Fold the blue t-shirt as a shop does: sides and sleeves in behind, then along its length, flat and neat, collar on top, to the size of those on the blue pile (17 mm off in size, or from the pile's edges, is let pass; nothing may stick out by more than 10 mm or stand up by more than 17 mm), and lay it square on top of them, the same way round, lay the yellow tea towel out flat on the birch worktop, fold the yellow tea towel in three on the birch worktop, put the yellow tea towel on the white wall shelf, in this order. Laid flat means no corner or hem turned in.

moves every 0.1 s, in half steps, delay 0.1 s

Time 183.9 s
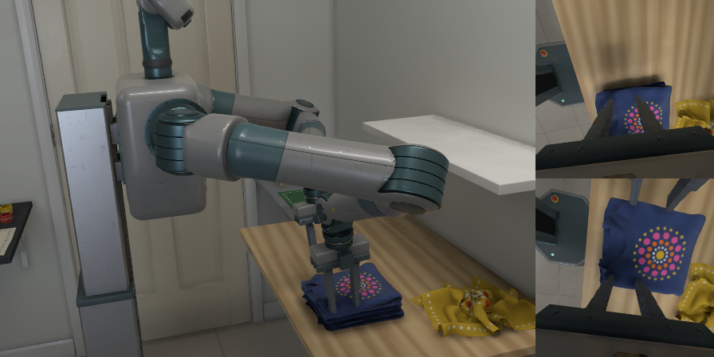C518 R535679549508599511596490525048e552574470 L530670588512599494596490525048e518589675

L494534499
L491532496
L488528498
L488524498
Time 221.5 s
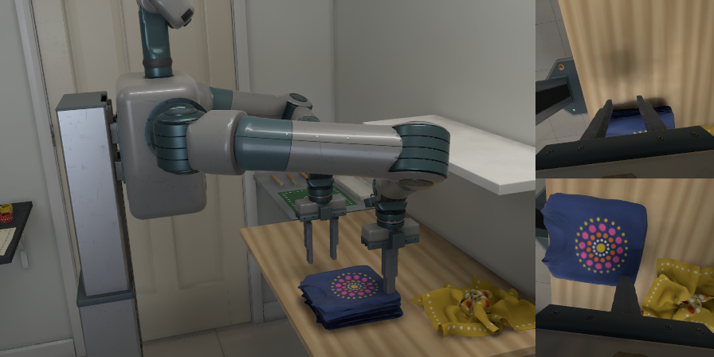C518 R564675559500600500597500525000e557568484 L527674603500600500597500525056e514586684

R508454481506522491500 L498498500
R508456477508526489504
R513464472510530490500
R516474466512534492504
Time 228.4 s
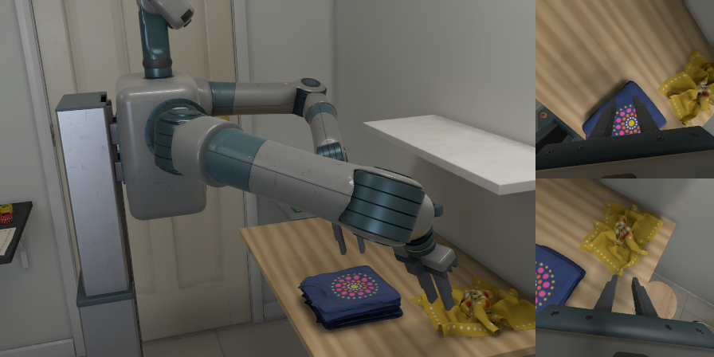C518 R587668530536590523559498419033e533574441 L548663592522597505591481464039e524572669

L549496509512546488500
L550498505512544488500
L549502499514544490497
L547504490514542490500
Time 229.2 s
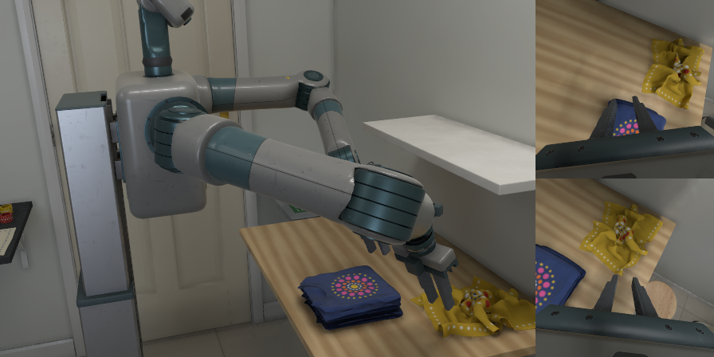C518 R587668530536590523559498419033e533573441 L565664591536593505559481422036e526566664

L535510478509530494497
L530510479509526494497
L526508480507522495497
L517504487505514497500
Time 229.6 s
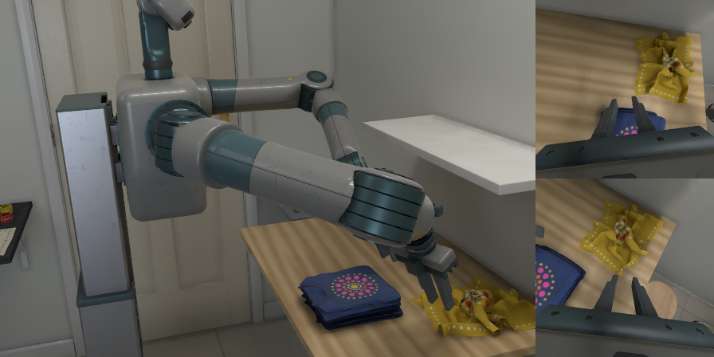C518 R587668530536590523559498419033e533574441 L572667587540592504543485411033e528566658

L507502493502508498500
hold
hold
hold
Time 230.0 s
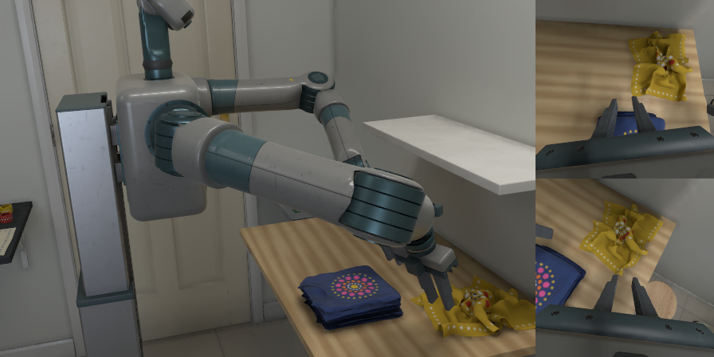C518 R587668530536590523559498419033e533574441 L574668585541591503537487408033e528567656

hold
hold
R499500504501502504500 L502500498500502502500
R501504506503506507500e512496514 L507504495501504504500
R504508509504510511500 L512510492502504509500
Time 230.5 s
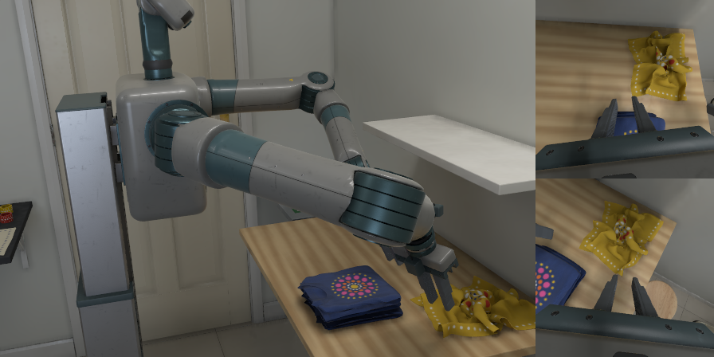C518 R587668530535591524558499419033e533574441 L575668585540591503537487408033e528567656

R504514511506512513500 L514514490502506511500
R504518511507512516500 L514520488502508513500
R506520511507514518500 L516522489502508513497
R506522511507514518500 L516526489504508513500
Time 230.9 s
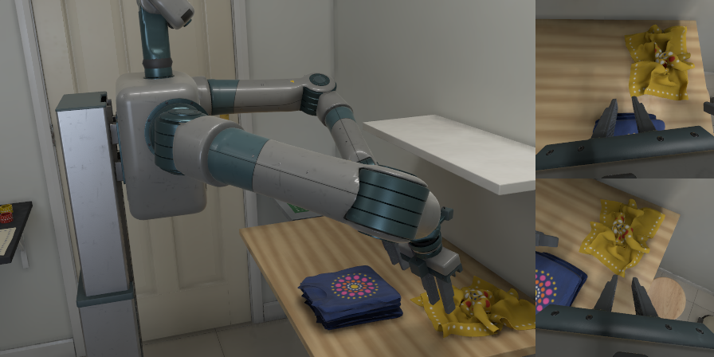C518 R588671531529592525553506415033e535574444 L577671583535594503534491406032e529568653

R506524513507514520500 L518528489504508513500
R506528513507516520500 L519532487504510513500
R508528512507516520500 L519536487504508513500
R508530512507516520500 L518538489501508514500
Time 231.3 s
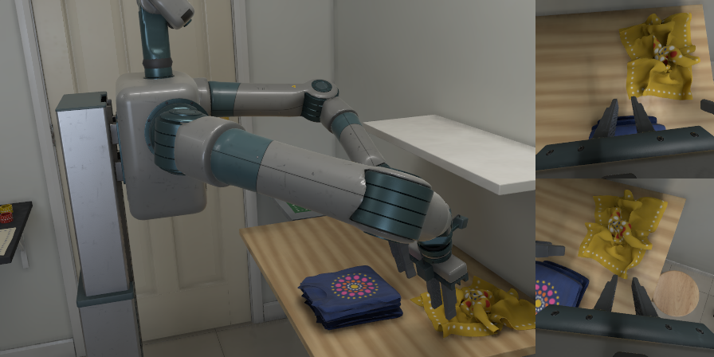C518 R589676533520594526544515411033e538576447 L581676581527596504530496405030e530571647

R506530509505514517500 L518538491501506514500
R504532511503512517500 L516540491499506514500
R504532511503512517500 L514542490500504512500
R504530509501510514500 L511540494498504510500
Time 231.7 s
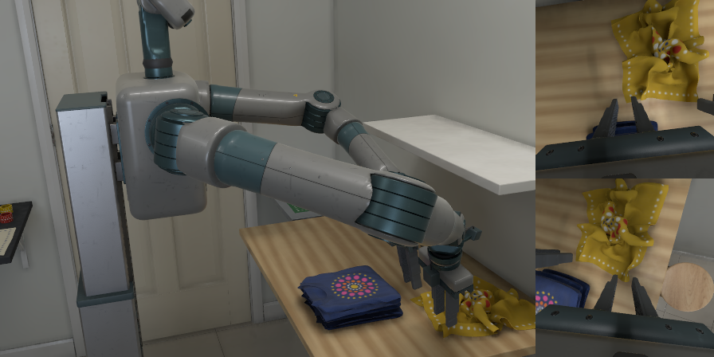C518 R591681535512595528534522409033e541579451 L584683579519598504526499404030e530578641

R503528507502510513500e517514530 L511536494499502508500
R501524504501506508500e512512523 L510528492499502506500
R499518504 L506522487
R497514504 L505512485
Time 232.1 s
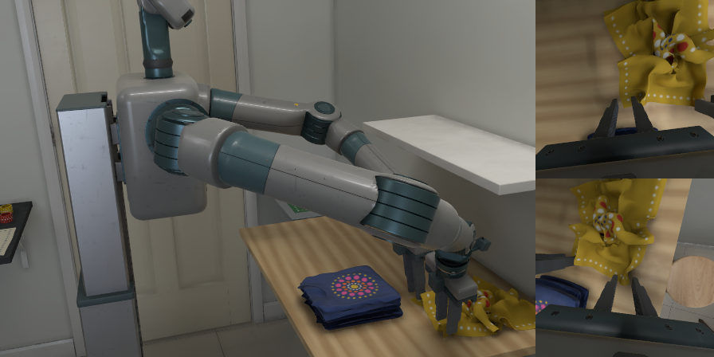C518 R592686536507596528528525407033e543581455 L586690577513599503525500403030e530585636

R498512502 L503506484
R498510502 L503502486
R498510502 L500502488
L499504494
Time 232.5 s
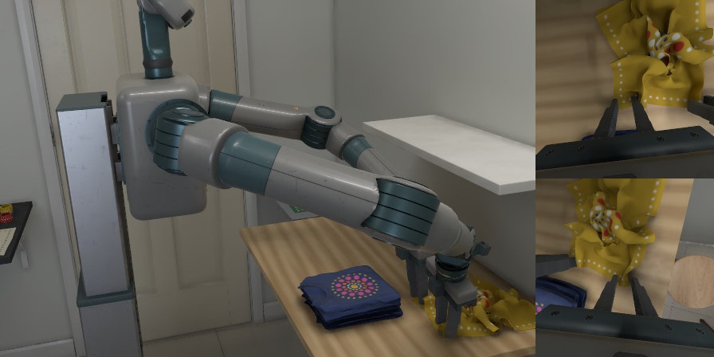C518 R592689536507596528528525407033e543583456 L587691575513599503525500403030e529587632

R498504502 L498506498
hold
hold
hold
hold
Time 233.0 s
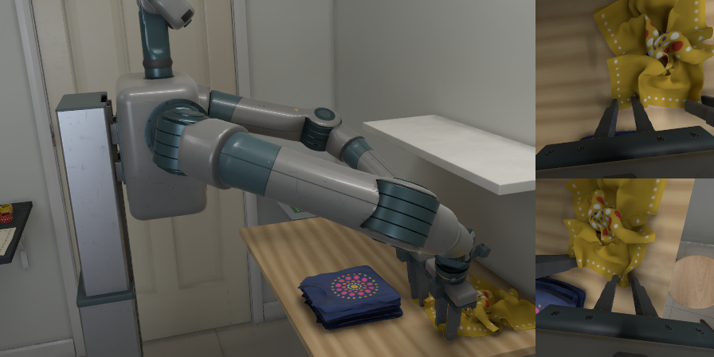C518 R592690536507596528528525407033e543584457 L588692574513599503525500403030e529588631

hold
R498498500500500500496 L498500502500500500496
hold
hold
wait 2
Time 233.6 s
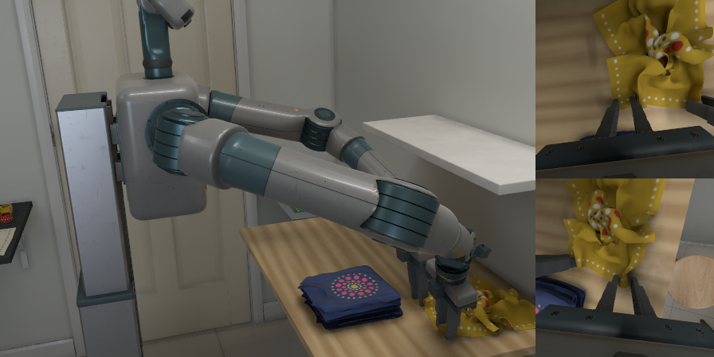C518 R592690536507596528528525407029e543584457 L588692574513599503525500403026e529588631

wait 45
R498498502500500500495 L498500502500500498496
Le499500494
L498500502500500498497
L498500502500500500500
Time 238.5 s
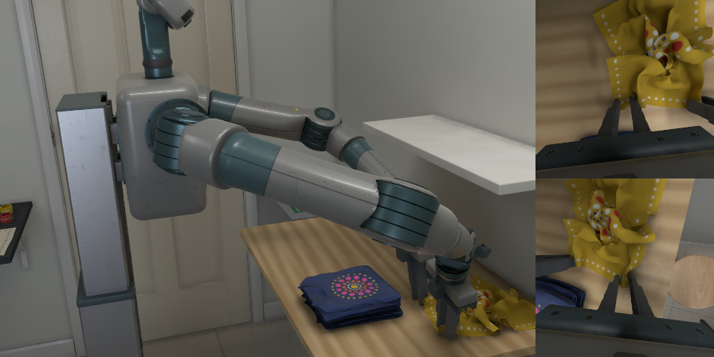C518 R592690536506596528528526407024e543584457 L588692574514599503525500403019e529588631

hold
hold
hold
R498498502500500500495 L498502502500500500497
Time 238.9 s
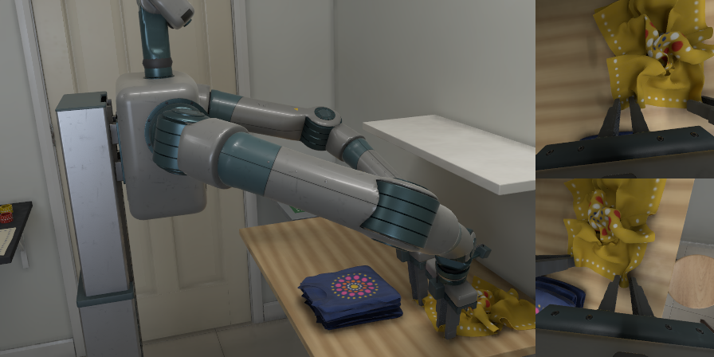C518 R592690536506596528528526407024e543584457 L588692574513599503525500403020e529587631

hold
hold
hold
R498498502500500500495 L498502502500500500496
hold
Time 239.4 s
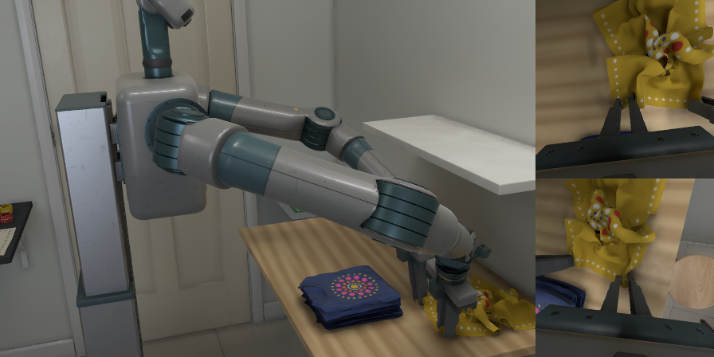C518 R592690536506596528528526407019e543584457 L588692574513599504525500403017e529587630

R498498502500500500497
hold
R498498502500500500494 L498500502500500498494
R498498502500500500494 L498502502500500498494
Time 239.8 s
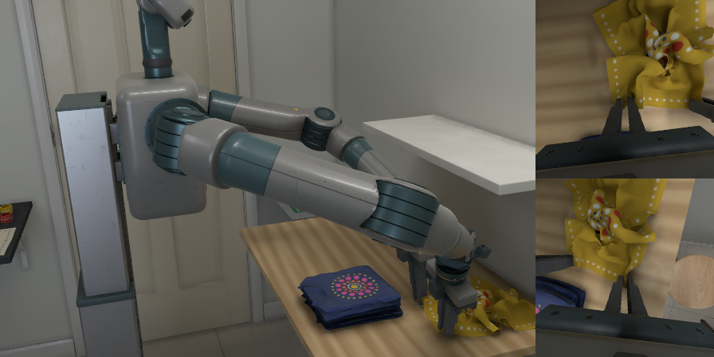C518 R592690536506596529528526407011e543584457 L588692574513599504525500403013e529588630

L496502501500500498495
hold
hold
hold
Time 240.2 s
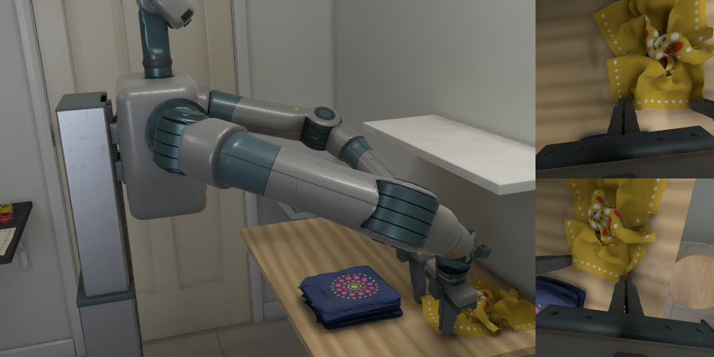C518 R592690536506596529528526408003e543584457 L588692574514599504525500403002e529587631

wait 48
R498498500
hold
hold
R498494500498500498500 L496498501
R498490500 L494492501
R498484500496500497500 L494484501
R496480497497500495500 L491476502500500498500
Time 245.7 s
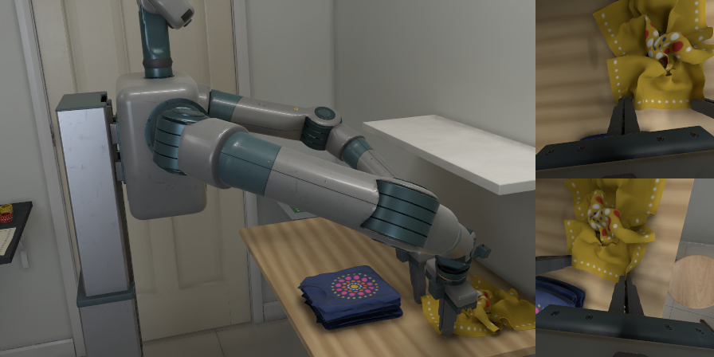C518 R592690536507596528528525407003e543583456 L587692574514599504525500403002e529587631

R496476497497502495500 L491472502
R497474495497502495500 L489470504501500496500
R496472497497502495500 L491470502
R496474497496500497500 L491470502501500496500
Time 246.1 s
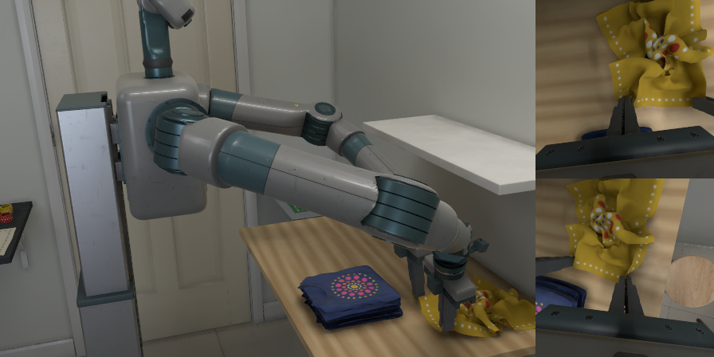C518 R592686535509596526528523407003e543581455 L586688574515599504525500403002e530584633

R496478497496500497500 L491476502e504480503
R498484500 L493480503
R498490500
L496492501
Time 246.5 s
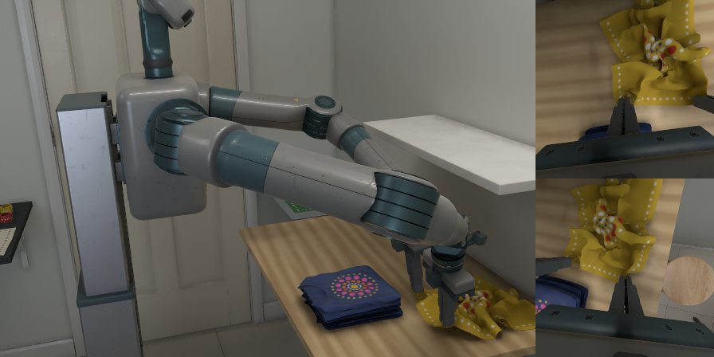C518 R592683534511596525528521406003e543579454 L586684574517598504525500403002e531580635

hold
hold
hold
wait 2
R496488501499500496500 L493490503499500496500
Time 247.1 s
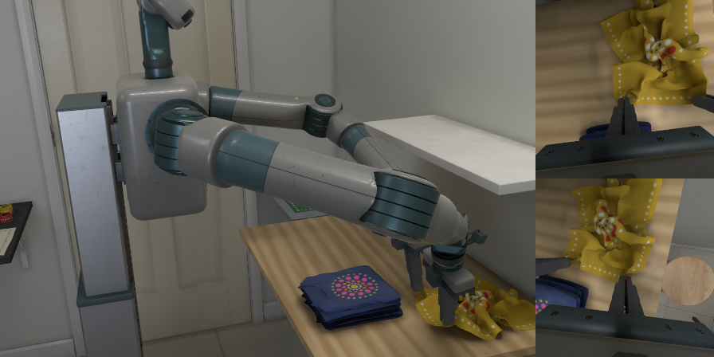C518 R592683534511596525528521406003e542579454 L585683574517599504525500403002e531579635

R495480503499500494500 L489480504497500493500
R493470503500500490500 L485468505496502491500
R493464505498502489500 L480462507494502489500
R491460506498502487500 L479458506494502489500
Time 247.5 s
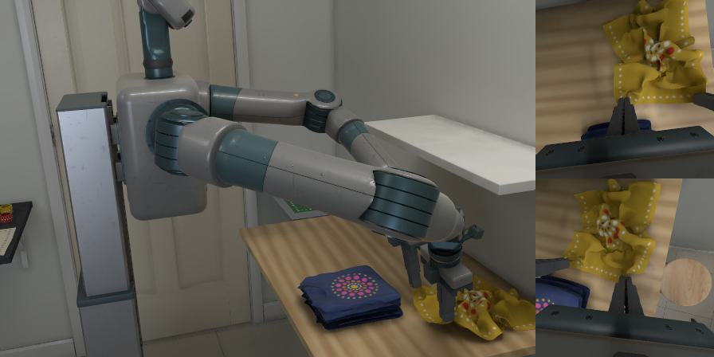C518 R591680534515596524529519406003e542578453 L584680575520598503524498403002e531577638

R490456508498502487500e498476491 L478454508494502487500
R490452508499502486500e496480491 L478450510493504484500
R488446510499502486500e496480491 L475444512493504482500
R486442512499502486500e494482489 L475440516493504482500
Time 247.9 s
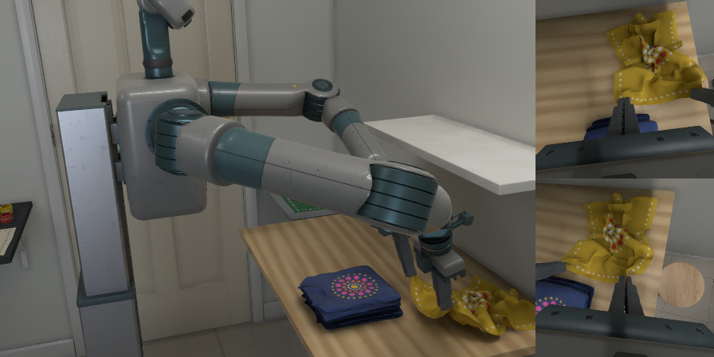C518 R590672536522595523529516406003e541575450 L581673576529596499522492403002e530570646

R487438514499500486500e497480493 L476438518495502485500
R485436516498500487500e499478496 L478434522496502489500
R484432519499500492500e502474500 L479430525
R481428525501500494500 L478428529501500496500
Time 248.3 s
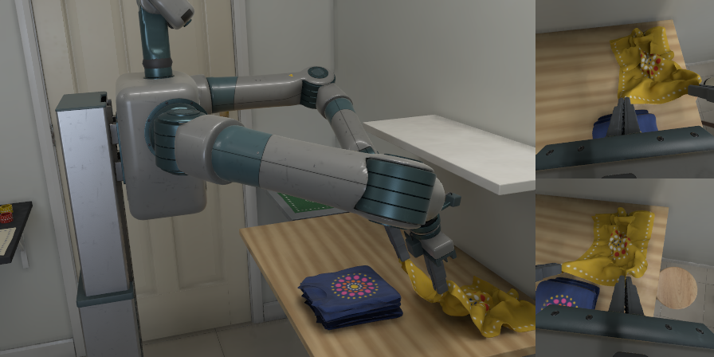C518 R588662538530593522530513405003e540571448 L577662579537593495520487403002e529563654

R478426529501500496500 L478424531501500496500
R475422534501500496500 L475422534501500494500
R475420538501500496500 L475420538e481440537
R476416540501500496500 L476418540501500496500e476434542
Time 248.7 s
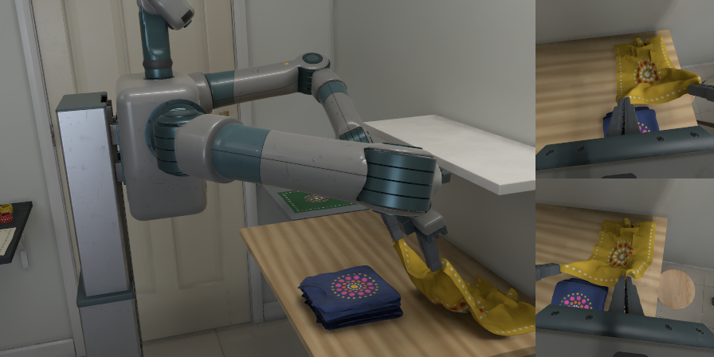C518 R585650542532592523530513405003e540566448 L574650584539592496520487403002e526554661

R476416542501500496500 L477416545501500496500
R477414545501500496500 L479416547503500496500
R479412547501500496500e518454532 L481414549
R481412547 L483412550
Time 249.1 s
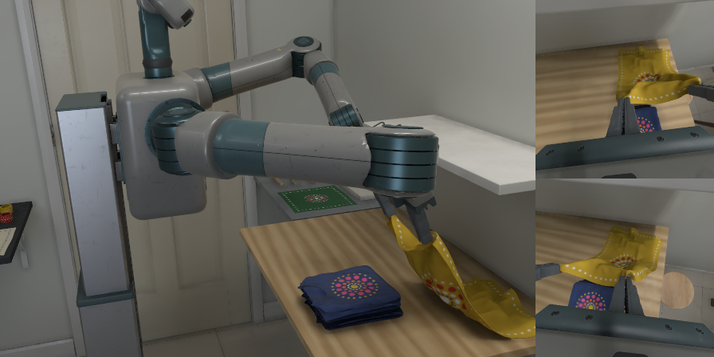C518 R582636549535591523530513405003e542560451 L571636591542591496519487403002e522543669

R481410549 L481412549
R482410552500500502500 L482410552
R482410554 L482410556500500502500
R482410554e519444552 L482410556
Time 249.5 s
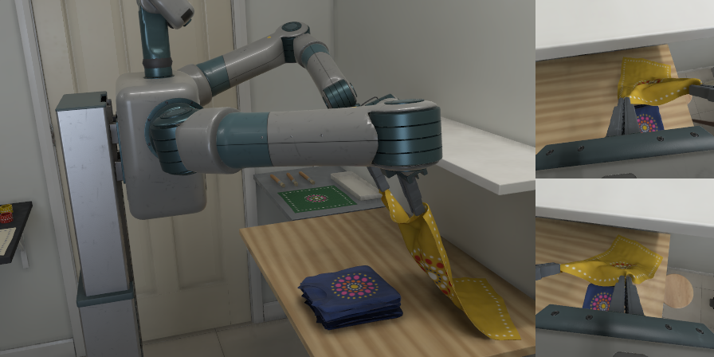C518 R579621558535591523530513405003e545552457 L568621600542591497519487403002e515533677

R482410556500500502500e516442554 L482412556
R482410556e514440556 L482412556500500502500
R481412558500500502500 L482412556
R481414558 L482414556499500504500
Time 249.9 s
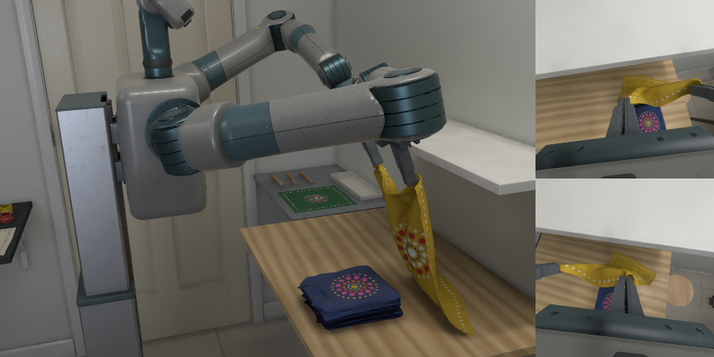C518 R577607567534591523530513405003e548542465 L566607609541591496519487403002e506524686

R482416556500498502500 L482416556e443464544
R482418556 L482418556e444468540
R482420554500500502500 L482420556500500502500e444470538
R480422553500500502500 L480422553
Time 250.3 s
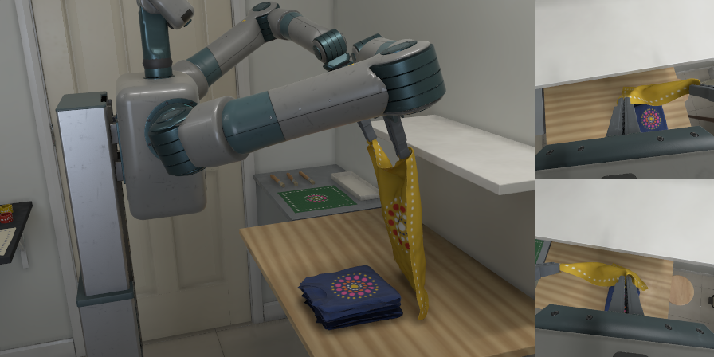C518 R574593576533592523530513406003e549534474 L563593618540592496519487403002e496518694

R482424552500500502500 L482424552500500502500
R483428550 L483428550500500502500
R483430550500500502500 L483432548
R483434546 L483434548500500502500
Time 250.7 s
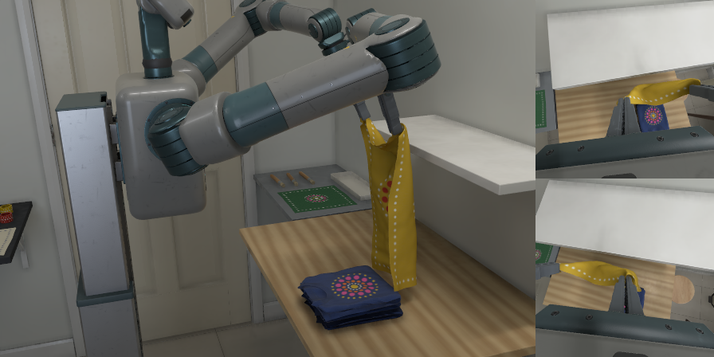C518 R572581585532592523530513405003e550526484 L561581627539592495520487403002e487514700

R481434545500500502500e494458554 L483436546500500502500
R482440543e492460551 L484440544
R484442542 L484442540500500502500
R485448538 L485446538e471490513
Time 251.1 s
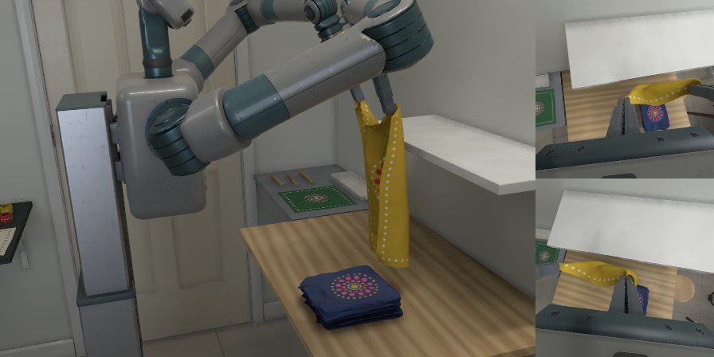C518 R569570593531593522530513405003e549518492 L558570635538592495520487403002e480512704

R487450536500500500500 L486450534e472490511
R488454532500500502500 L486456532500500502500
R489458528 L489460528
R489462526 L489462526
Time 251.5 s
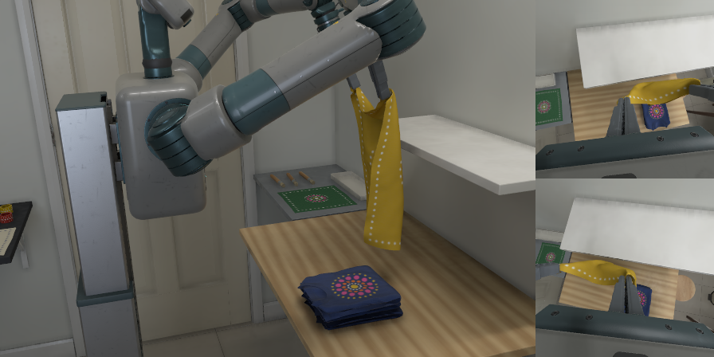C518 R567562599530593522530513405003e547513499 L556562641537593495520487403002e475511707

R490466523 L492466523
R490472521 L490470521
R491476517 L491476515
R494484509 L494482509
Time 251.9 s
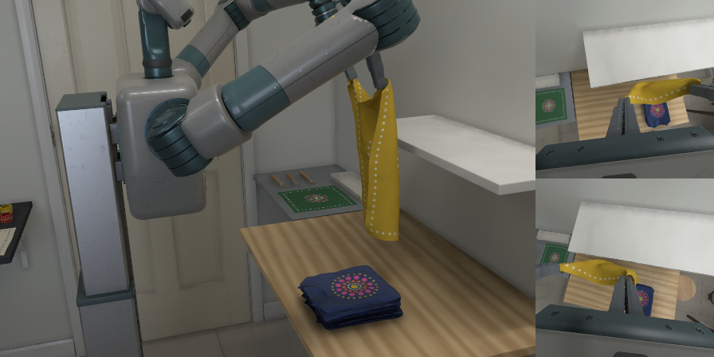C518 R566557603530593522530513405003e546510504 L555557646537593494520486403002e472510708

R495490503500500500500
hold
hold
hold
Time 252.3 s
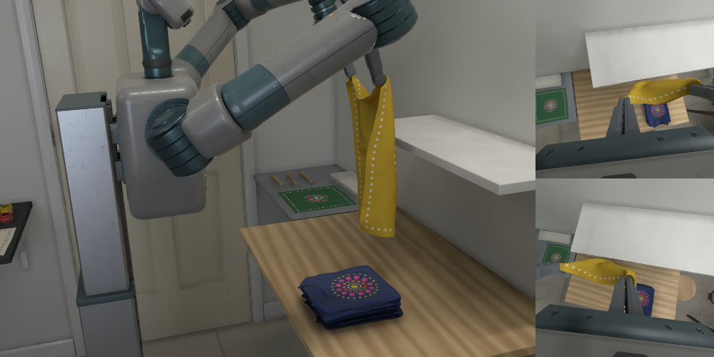C518 R566556605529593522530513405003e546509506 L555556647536593495520487403002e471510709

hold
hold
R499498496 L497498495
hold
